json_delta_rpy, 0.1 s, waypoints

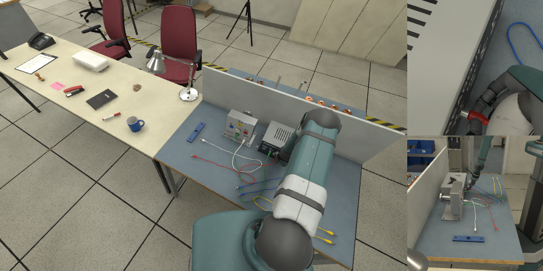R 553 -261 47, 68 25 -69, -44 -61 -66, 0, tips 15 37 105, 18 57 108, 7 45 63. Base. Camera 11 172 1010, 59 -1 -81, -1 -100 0

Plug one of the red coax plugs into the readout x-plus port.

{"arm": {"position": {"x": 0.2, "y": -1.0, "z": 0.7}, "rotation": {"roll": -0.4, "pitch": -0.3, "yaw": 0.5}, "thumb": {"thumb_x": 7.1, "thumb_y": 23.0, "thumb_z": -16.0}, "index": {"index_x": 6.2, "index_y": -24.6, "index_z": -18.6}, "middle": {"middle_x": 0.0, "middle_y": 0.9, "middle_z": 0.1}}, "base": {"forward": 0.7, "left": 0.0, "turn_left": 0.0}}
